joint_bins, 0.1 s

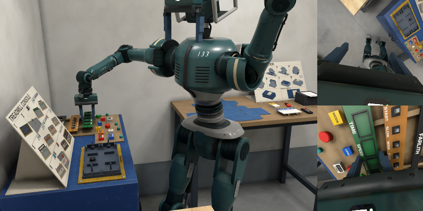R joints 98 101 -114 107 -96 75 -48, 297 -523 944, 0 0 -100, 82 -58 0, 45. L joints 156 30 -121 84 -37 105 -134, 379 172 1385, 0 0 -100, 0 -100 0, 110. Torso joints 474. Base. Camera 1128 798 1472, -68 -67 -30, -70 72 -2

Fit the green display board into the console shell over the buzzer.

130 123 133 132 130 135 137 97 128 128 128 128 128 128 128 255 128 128 128 128
